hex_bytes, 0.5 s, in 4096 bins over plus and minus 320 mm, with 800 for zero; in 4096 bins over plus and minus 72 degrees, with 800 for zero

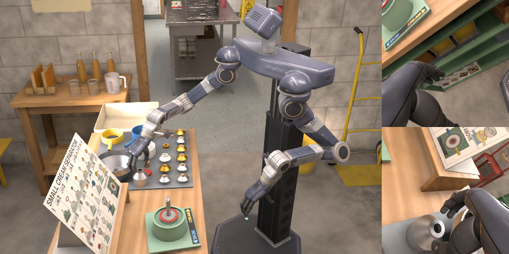R -251 989 1409, -7 100 1, -68 -4 -73, 49, tips 15 15 124, 24 79 125, 6 78 125, -10 40 66, -21 39 58. L 255 1055 1208, 23 97 6, 96 -23 14, 96, tips 15 12 123, 21 -106 124, 4 -106 125, -13 -107 122, -28 -104 102. Base. Camera 1093, -1 49 87, 100 2 0

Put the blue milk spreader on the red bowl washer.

7FD8037BB8008008007E2800800800800800800800800800800800800800800800800800800800800800000800800800800800800800800800800800800800800800800800800
